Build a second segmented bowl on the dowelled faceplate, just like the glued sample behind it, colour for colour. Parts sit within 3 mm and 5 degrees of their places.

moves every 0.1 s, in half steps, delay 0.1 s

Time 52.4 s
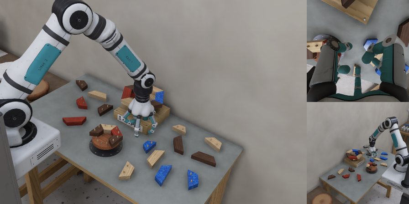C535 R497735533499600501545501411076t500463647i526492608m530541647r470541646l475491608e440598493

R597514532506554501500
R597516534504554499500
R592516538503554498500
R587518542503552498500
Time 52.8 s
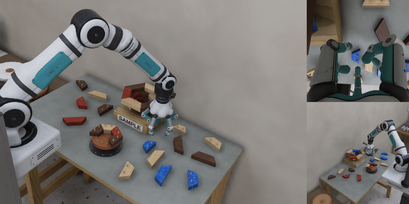C535 R521739541499600504502505400076t500463647i526492608m530541647r470541646l475491608e452610497

R577516545502550499500
R568516546500548497500
R554514552500544497500
R543514553502538499500
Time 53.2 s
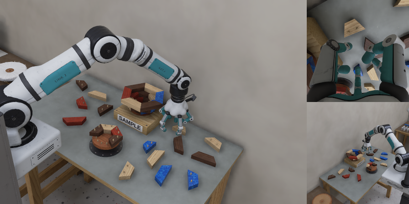C535 R537743551501600505466505406076t500463647i526492608m530541647r470541646l475491608e461625502

R528510549502532499500
R516506541499524498500
R507502525499514498500
hold
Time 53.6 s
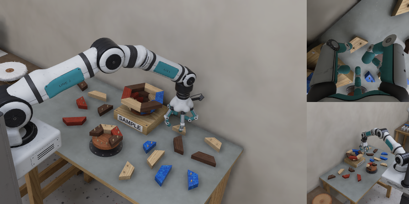C535 R543745561502600504447504415076t500463647i526492608m530541647r470541646l475491608e464638507

hold
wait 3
R497498500
hold
R498496501
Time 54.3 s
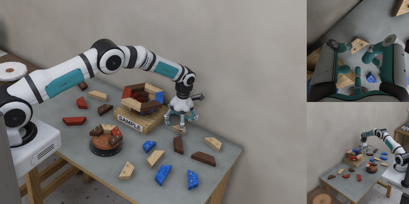C535 R543745561503600504446505416076t500463647i526492608m530541647r470541646l475491608e464639508

hold
R497498500
hold
Rt500498500m496495502r504495502
hold
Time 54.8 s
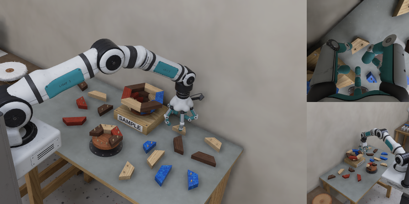C535 R543745562503600504446505416076t500463647i526492608m530541647r470541646l475491608e464639508

Rm496494502r504494502
Rm494492500r505492500
Rm494491499r506492500
Rm494491499r506492499
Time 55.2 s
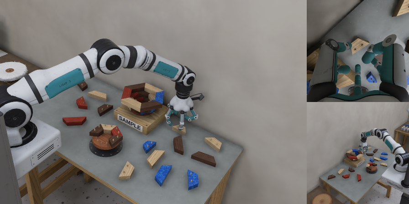C535 R543745562503600504446505416065t500462647i526492608m524533649r475534648l475491608e464639508

Rm494491499r506492499
R499498498m494492499r506492499
hold
Rr503496499
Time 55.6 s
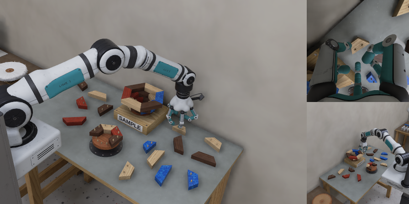C535 R543745562503600504446505416049t500462647i526492608m517523647r482524647l475491608e464639508

hold
hold
R498512501
R500528503
R501540504500498500500
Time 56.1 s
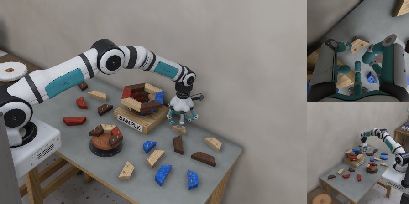C535 R543745562503600504446505416045t500462647i526492608m516521647r484522647l475491608e464640508

R502540503502498499500
R500538500
R499532498
R499518498
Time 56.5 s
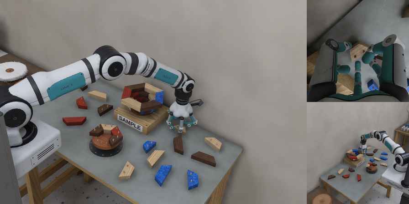C535 R543755563503600504447505415045t500462647i526492608m516521647r484522647l475491608e465646510

R497506500
hold
hold
Rt500503501m498498500r501498500
hold
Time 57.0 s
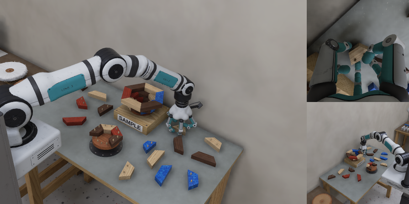C535 R543758563503600504447505416045t500462647i526492608m516521647r484522647l475491608e466648510

Rt500503501r501498500
Rt500503501m499498500r502498500
Rt500503501m499498500
Rt500503501m499498500r502498500
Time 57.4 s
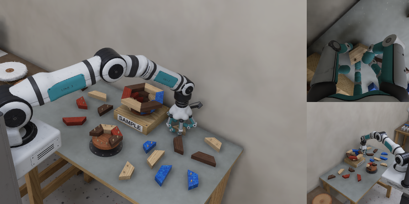C535 R543758563503600504447505416038t500466648i526492608m514519647r486519647l475491608e466648510

Rt500504501m499498500r501498500
Rm498498500r501498500
Rt500504500r501498500
R499498498t500504500
Rt500504500m499498500r501498500
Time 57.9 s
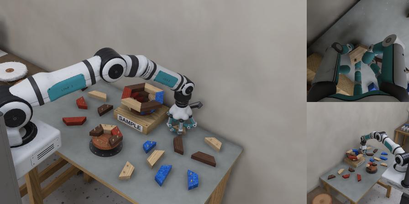C535 R543757563503600505447505416034t500469650i526492608m512518648r487518647l475491608e466648510

Rt500504500
Rt500504500
R498492497
R496482495
R495468494
R493458488
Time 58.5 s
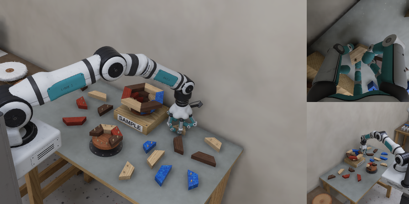C535 R543756563503600504447505416034t500469651i526492608m512518648r487518648l475491608e466647510

R487454473500496500500
R479454456500494500500
R465456444500490500500
R450456438500488500500
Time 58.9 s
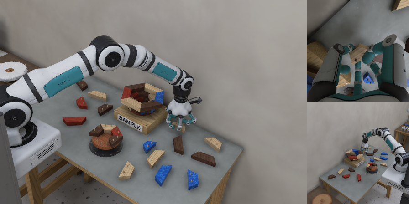C535 R540746556503600505449506414034t500469651i526492608m512518648r487518648l475491608e463635506

R433460435498486501500
R420462435498486501500
R409466436498484501500
R400468438498484501500
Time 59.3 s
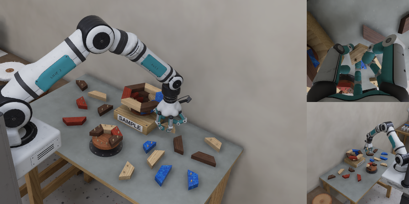C535 R525738542503600505459506409034t500469651i526492608m512518648r487518648l475491608e456615499

R392472441500484503500
R389474444500482503500
R386478446498482501500
R384482447500482500500
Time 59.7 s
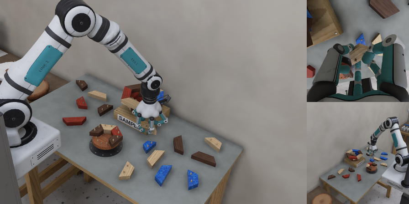C535 R503733530502600505471506405034t500469651i526492608m512518648r487518648l475491608e442599491

R387488451500484500500
R392492454498484501500
R398498459500484503500
R405502464500486503500
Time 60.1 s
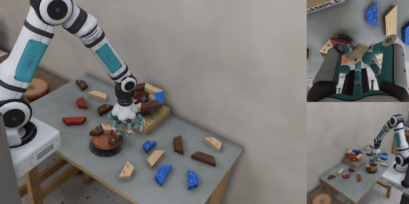C535 R479731520502600505483505402034t500469651i526492608m512518648r487518648l475491608e428588484

R417508470498488501500
R429516476498490501500
R447524483501492502500
R463530491501494502500
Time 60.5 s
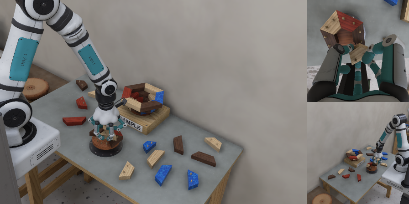C535 R462733515501600505491505401034t500469651i526492608m512518648r487518648l475491608e419584481

R480532497
R492532503
R501526504
R501520504
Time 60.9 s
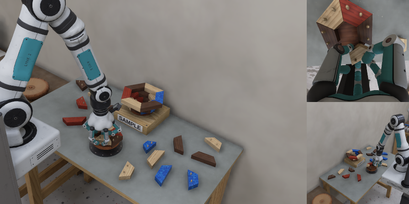C535 R458740515500600505493505400034t500469651i526492608m512518648r487518648l475491608e422586484

hold
R499502498500498500500
hold
R500498497
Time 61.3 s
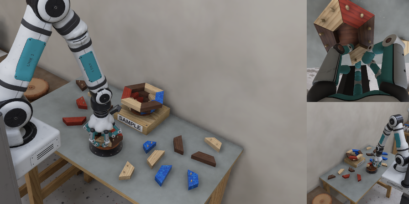C535 R458742515500600505494505400034t500469651i526492608m512518648r487518648l475491608e425587486

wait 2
R498500501500502500500
R498502507500504500500
R499504506500504500500
R500504500
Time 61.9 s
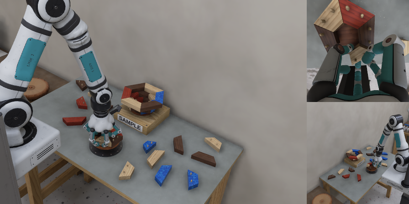C535 R458743516500600505492505400034t500469651i526492608m512518648r487518648l475491608e425587487

R500506497
R500508497
hold
hold
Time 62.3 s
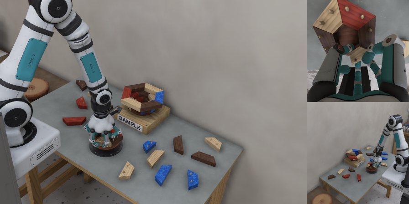C535 R458744516500600505491505401034t500469651i526492608m512518648r487518648l475491608e426588488

hold
R499502498
R499506498
R499506498
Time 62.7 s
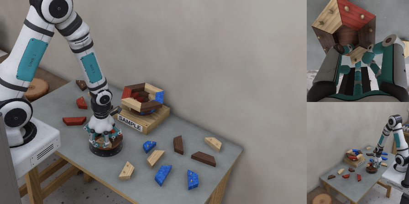C535 R458745516500600505491505401034t500469651i526492608m512518648r487518648l475491608e427589488

R499504498
R499502498
hold
hold
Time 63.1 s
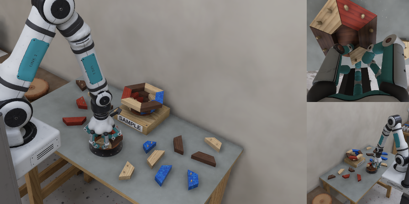C535 R458746516500600505491505401033t500469651i526492608m512518648r488518648l475491608e428589489

Rt500497499m501502500r499502500
hold
Rt500497499r498502500
Rt500497499m502502500r498502500
Rt500497499
Rt500497499m502502500r498502500
